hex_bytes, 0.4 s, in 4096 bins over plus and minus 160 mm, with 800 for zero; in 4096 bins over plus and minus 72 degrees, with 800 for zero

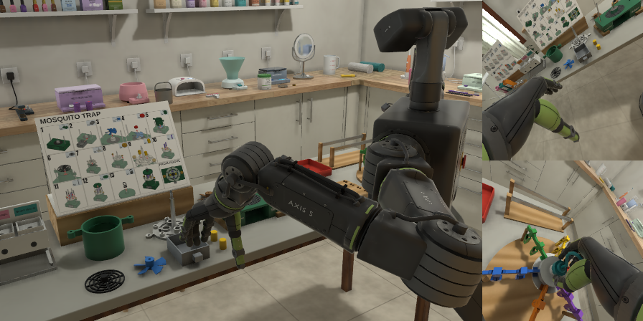R 585 518 1612, 1 100 1, 0 -1 100, 36, tips 16 22 124, 22 73 126, 4 72 125, -13 68 121, -28 69 110. L -50 427 722, 0 100 0, 64 0 -76, 96, tips 15 12 123, 21 -106 124, 4 -106 125, -13 -107 122, -28 -104 102. Base. Camera 646, -1 33 94, 100 2 0

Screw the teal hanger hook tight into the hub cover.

7FB7FF8008008008008947F180D7FF7F38037FE8008008008008138008008208008018047FF800800800000800800800800800800800800800800800800800800800800800800
